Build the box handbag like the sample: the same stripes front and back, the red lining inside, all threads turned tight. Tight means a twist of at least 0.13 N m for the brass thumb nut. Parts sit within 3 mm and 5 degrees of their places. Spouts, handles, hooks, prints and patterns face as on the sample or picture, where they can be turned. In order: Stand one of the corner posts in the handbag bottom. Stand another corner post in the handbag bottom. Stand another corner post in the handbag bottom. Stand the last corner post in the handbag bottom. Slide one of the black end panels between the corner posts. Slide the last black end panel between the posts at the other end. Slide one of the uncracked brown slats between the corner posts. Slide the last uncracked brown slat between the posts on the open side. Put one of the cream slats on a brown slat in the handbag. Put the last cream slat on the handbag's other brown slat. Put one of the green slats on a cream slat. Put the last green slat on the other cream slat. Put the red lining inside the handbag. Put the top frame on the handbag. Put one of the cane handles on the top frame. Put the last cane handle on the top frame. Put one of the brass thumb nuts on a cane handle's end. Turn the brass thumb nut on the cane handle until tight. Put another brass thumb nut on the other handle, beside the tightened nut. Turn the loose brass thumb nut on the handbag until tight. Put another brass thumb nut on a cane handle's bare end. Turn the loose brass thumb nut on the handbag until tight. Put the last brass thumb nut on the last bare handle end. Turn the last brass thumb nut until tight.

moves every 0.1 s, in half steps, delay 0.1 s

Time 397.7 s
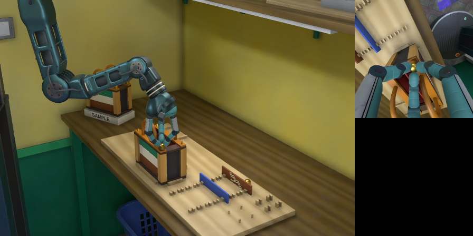C523 R485661578500600500419500558009t500487651i510506651m488507651e408619595

R500510500500618500500i496498498m505497498
R502504500499620502500
R502498500499606502500t500503499
R502494500498526500500
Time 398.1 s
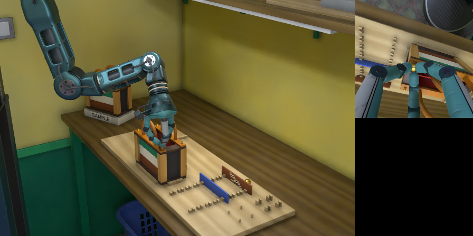C523 R485661578500600501489499599009t500487651i510506651m489506651e420617596

R500492500498436500500
R498494499500392500500
R497496497500382500500t500496502i503502502m495503503
R498504499500382500500
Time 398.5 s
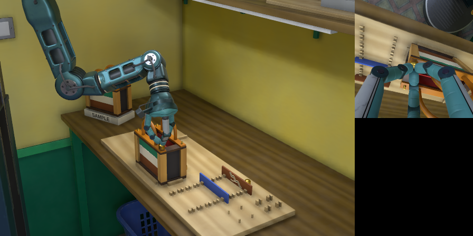C523 R485659578500600501448499585002t500490650i508505650m492504649e411619595

R502508500500404498500
R502504500500452498500
hold
hold
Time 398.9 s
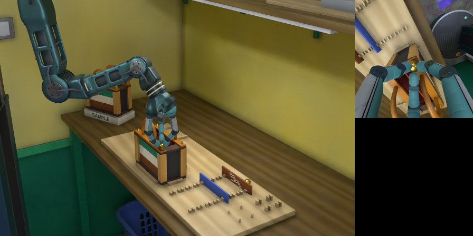C523 R485660578500600500411500546012t500486652i513507653m487507652e406620594

R498506500500538500500
R498512500500578500500
R500512502500602500500
R500508502500614502500
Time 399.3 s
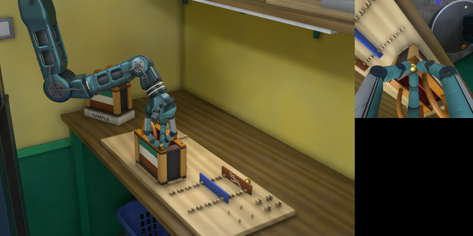C523 R485661578501600500433500574013t500485652i513508653m487508652e410619595

R500502500500618502500
R500498500499602502500i499500500
R500494500499522502500m501500500
R500492500500436502500
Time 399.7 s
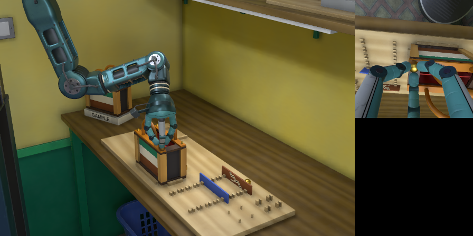C523 R485661578501600500500500600014t500485652i513508653m487508653e419617596

R498492500500392500500i499499499
R496496501500384500500
R498504500500382500500
R501508498500398498500
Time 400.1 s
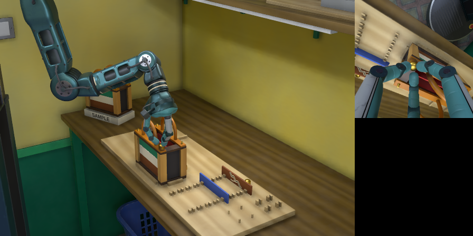C523 R485660578499600500431499572012t500485652i512507652m488507652e408619595

R501512498500478498500
R500512500500566500500
R500510502500610500500
R500510502500620500500t500499501
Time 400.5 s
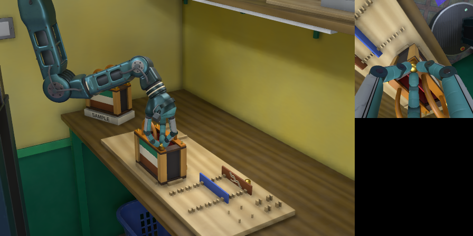C523 R485661578500600500432500573012t500486652i512507652m487507652e410619595

R500504500500622502500i500500501
R500498500499606502500t500499501
R500496500499526502500t500499501
R500492500499436502500
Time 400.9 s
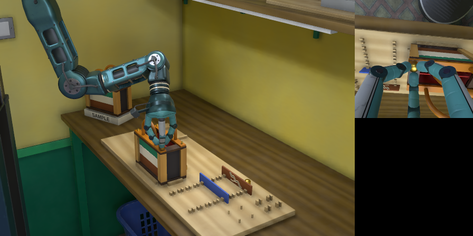C523 R485660578501600500500500600013t500485653i513507653m487507652e419617596

R498492500500392500500t500499500
R496496499500384500500
R498504499500384500500t500500499
R501510498500398498500
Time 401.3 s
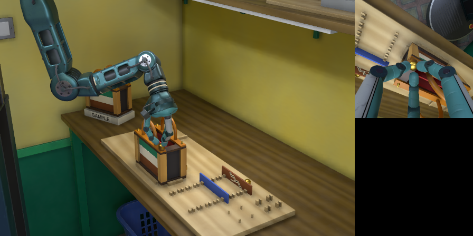C523 R485660578499600500430499572013t500484653i513507653m488507652e408619595

R502512500500480498500t500501500
R500512500500566500500
R500510500500610500500i500500499
R500508502498620500500
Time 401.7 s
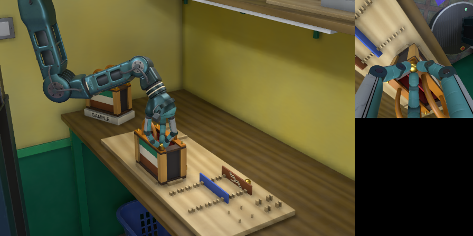C523 R485661578500600501432500573013t500485652i513507653m487507652e410619595

R500504502499620502500
R500498500500606502500
R500494500499526502500
R500492500498438500500
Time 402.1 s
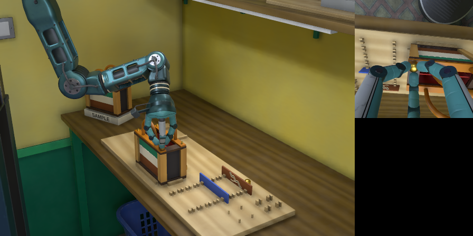C523 R485661578501600501500499600013t500485653i513508652m487507652e419617596

R498492500500392500500
R496496499500384500500
R498502499498384500500
R501508498498398499500
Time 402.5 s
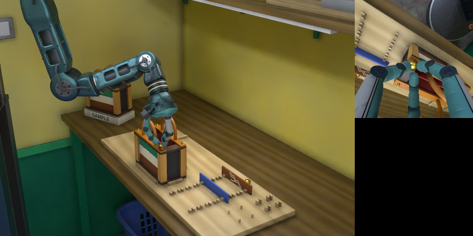C523 R485660578499600500431499572013t500485653i513508652m488507652e408619595

R501512498500478498500
R500512500502566500500
R499510502500610500500
R500508502500620500500t500499500
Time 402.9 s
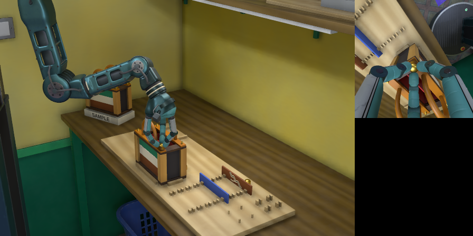C523 R485661578500600501432500573013t500486652i513508652m487507652e410619595

R500504500500622502500
R500498500499606502500
R500494500499524502500
R500492500499436502500
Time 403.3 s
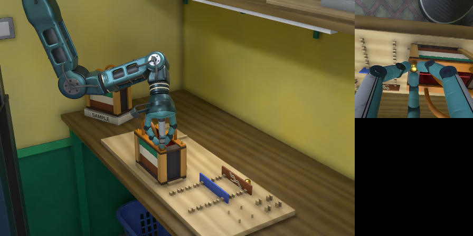C523 R485661578501600500500500600013t500485652i513508652m487507652e419617596

R498492499500394500500
R496496499500384500500
R498502500500382500500
R502508500498398499500
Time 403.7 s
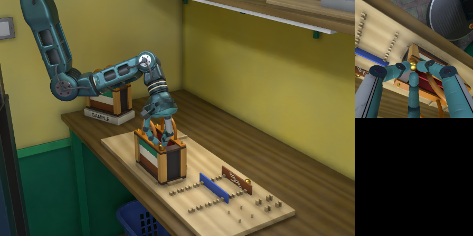C523 R485660578499600501430499572013t500485652i513508652m488507652e408619595

R501512498500480498500
R500512500500566500500
R500510500500610500500
R500508500500620500500t500501500
